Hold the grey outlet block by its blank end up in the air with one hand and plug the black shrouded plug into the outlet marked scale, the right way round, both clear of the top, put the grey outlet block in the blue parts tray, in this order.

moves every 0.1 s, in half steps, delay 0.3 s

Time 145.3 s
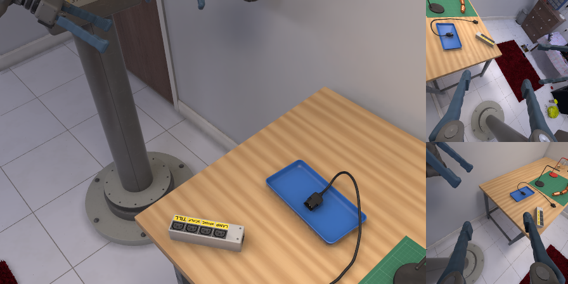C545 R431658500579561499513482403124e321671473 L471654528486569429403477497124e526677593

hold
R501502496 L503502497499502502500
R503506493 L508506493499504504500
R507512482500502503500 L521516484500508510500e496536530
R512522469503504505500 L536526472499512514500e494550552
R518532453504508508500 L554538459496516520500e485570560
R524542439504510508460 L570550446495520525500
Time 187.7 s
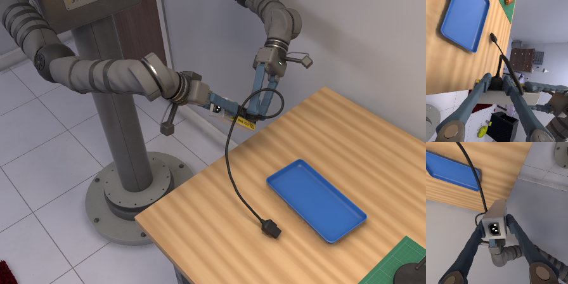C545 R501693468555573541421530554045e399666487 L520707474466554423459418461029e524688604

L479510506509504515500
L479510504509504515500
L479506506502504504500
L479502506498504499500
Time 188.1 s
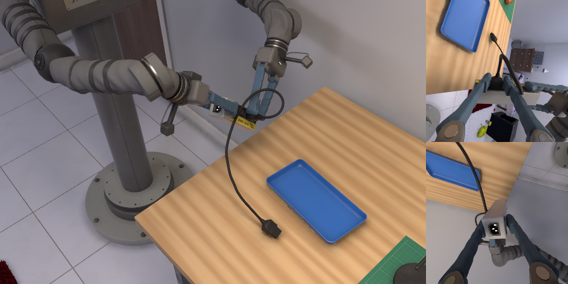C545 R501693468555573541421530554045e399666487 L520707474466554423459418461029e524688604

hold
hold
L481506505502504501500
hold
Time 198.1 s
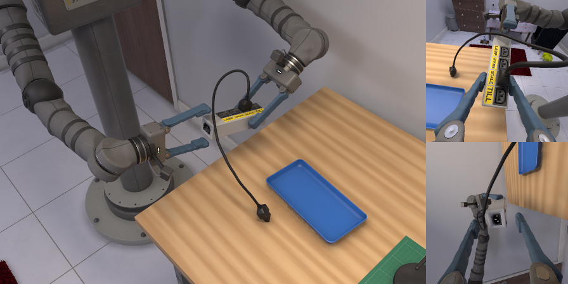C545 R487702462582517555488598487090e380694489 L514712477431552449442502581049e522678584

R465490479 L539510483526464487500e503490500
R473492486 L538508479524464489500
R477492487 L536508478523462488500
R479494491 L535508477522462489500
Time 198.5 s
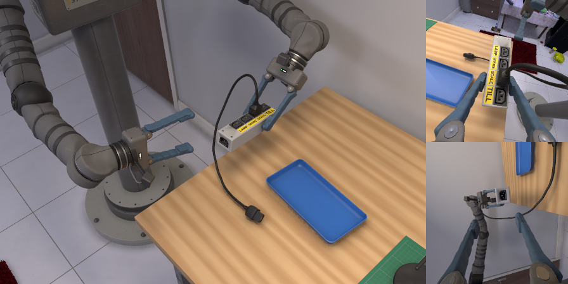C545 R478700457581517555488598487090e374693486 L521715475445564447428495569049e523676586

R481494492 L533508475519460490500
R482496493 L534506474516460490500
R487496494 L533508472514458489500
R488496496 L531506471513458490500
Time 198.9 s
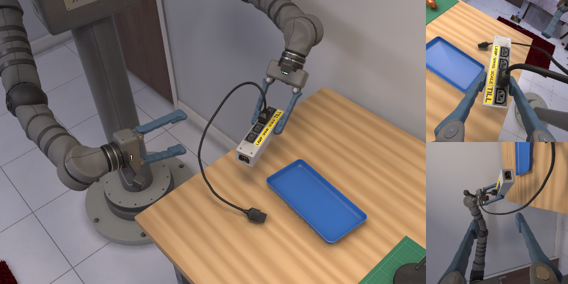C545 R474698454581517555488598487090e371693485 L528716471463576447413492549049e523673585

R490494497 L531506468510456490500
R490494497 L531508468508456491500
R491496498 L532508467503456490500
R493496499 L531508466500456490500
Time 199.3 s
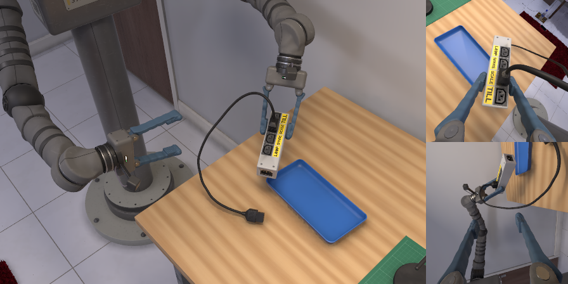C545 R472698453581517555488598487090e369693484 L534718466482583447403494524049e522671581

R492498501 L530508463499454492500
R493496502 L529510461496454492500
R493498502 L527512460493456492500
R496496502 L528514459489456491500
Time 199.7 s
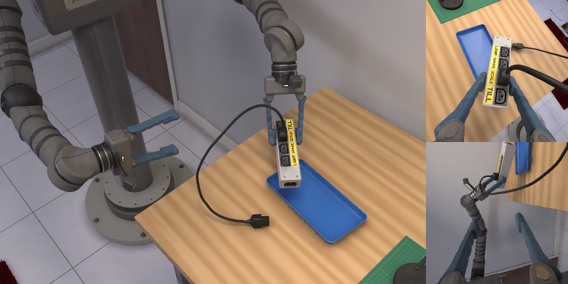C545 R470697453581517555488598487090e367693484 L539720460502585447400500496049e520670576

R496496502 L528520459486456491500e472504467
R496496502 L525524456482458493500e472498467
R496496502 L524528458479464494500e474498469
R497498503 L522534461481470495500e471506472
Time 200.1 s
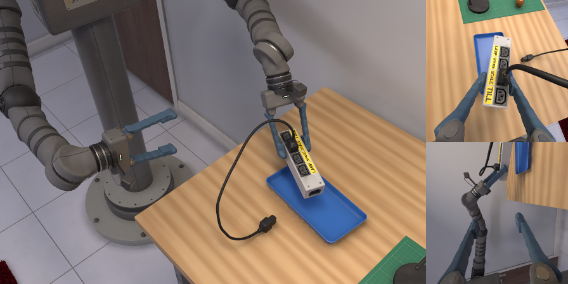C545 R469696453581517555488598487090e366694484 L545722453521582447405503468049e515670570

L516538471483478496500e475510477
R499498502 L508536484488486498500e481510485
L505526494
hold
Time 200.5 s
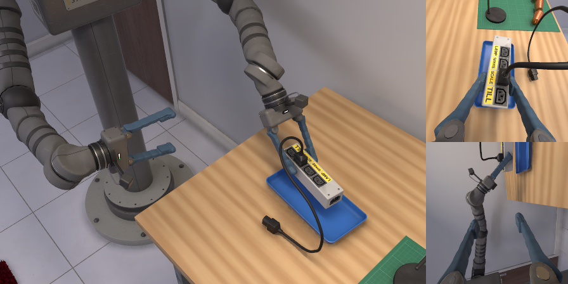C545 R469696454581517555488598487090e366694484 L549728445535575444415502448049e510670564

L500504500
hold
hold
L498504499498500499500
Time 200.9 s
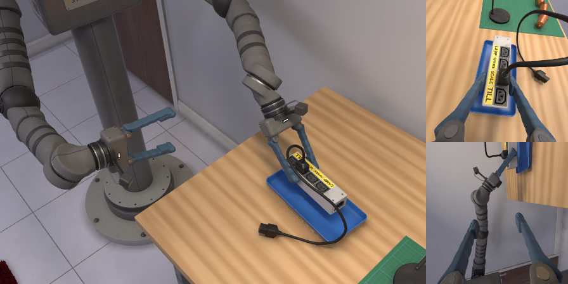C545 R468695454581517555488598487090e365694484 L550732444538573443417500444049e507672561

L497512500e502500501
L497524500e498502499
L500534500498502499500
L500540500
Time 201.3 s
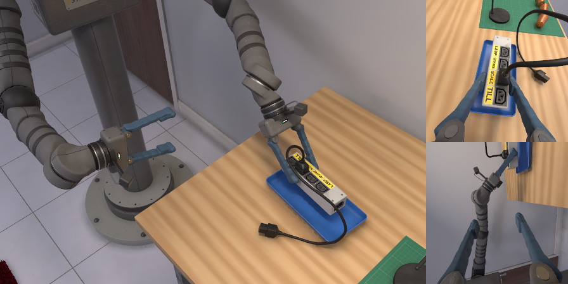C545 R468695454581517555488598487090e365694484 L549733444538573443417500444049e506672561

L500542500
L498534499
L500524500
L500512500
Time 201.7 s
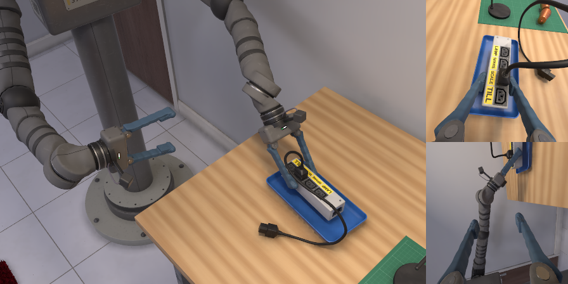C545 R468695454581517555488598487090e365694484 L549739444538573442416500445049e505673560

L500504500500500497521
hold
L500502500
hold
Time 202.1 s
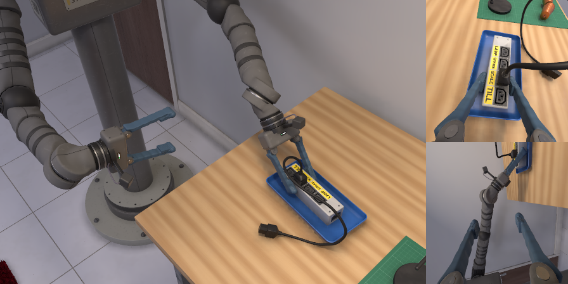C545 R468695454581517555488598487090e365694484 L549743444538572442416500445049e502676559

hold
hold
hold
hold
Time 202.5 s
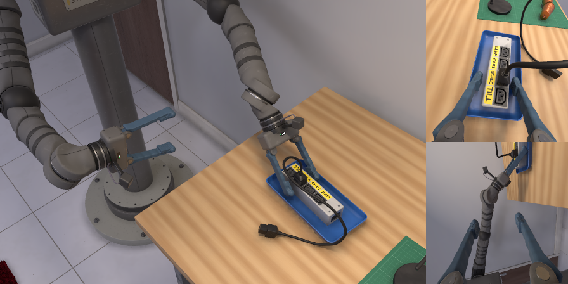C545 R468695454581517555488598487090e365694484 L549743444539572442416501445070e502676559

L496494505
L494486511
L488472521
L479458532
L469442544
L464428553
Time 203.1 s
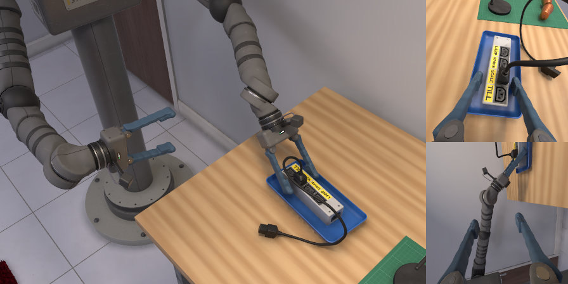C545 R468695454581517555488598487090e365694484 L548742445539572442416501445070e504676561

L462418559
L463416558
L468422549
L474436538
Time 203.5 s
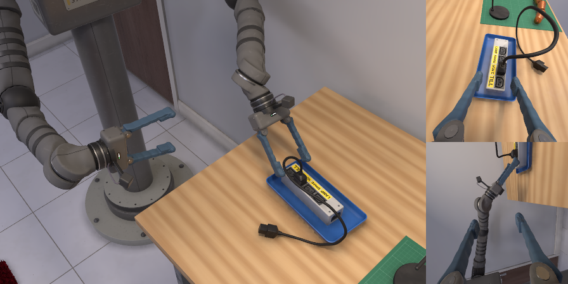C545 R468695454581517555488598487090e365694484 L543731453539572442417501445070e515672571

L483454525
L489468514
hold
hold
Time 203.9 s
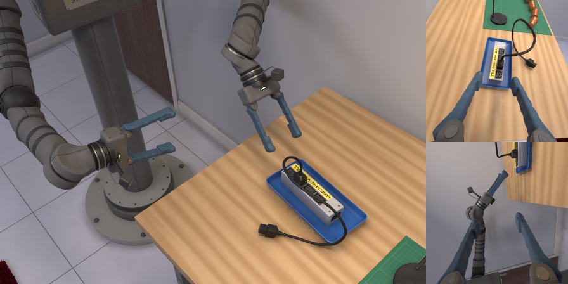C545 R468695454581517555488598487090e365694484 L537718461539572442416501445070e524665581

L500498500
hold
hold
hold
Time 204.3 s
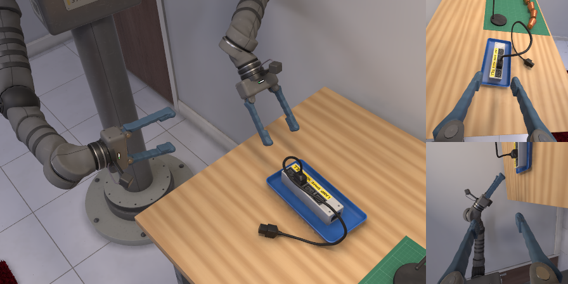C545 R468695454581517555488598487090e365694484 L537715462539572442416501445070e525663582

hold
hold
hold
hold
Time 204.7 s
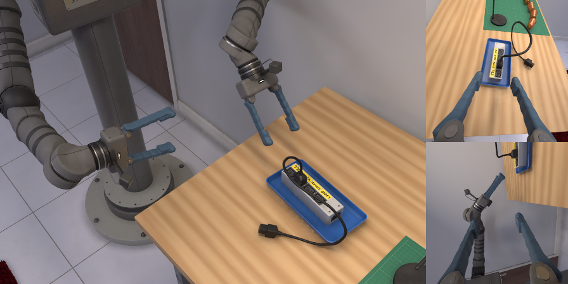C545 R468695454581517555488598487090e365694484 L537715462539572442416501445070e525663582

hold
hold
hold
hold
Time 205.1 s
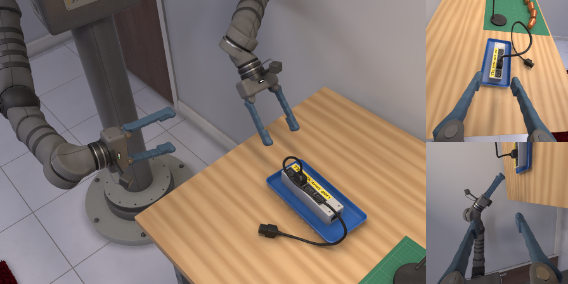C545 R468695454581517555488598487090e365694484 L537715462539572442416501445070e525663582

done
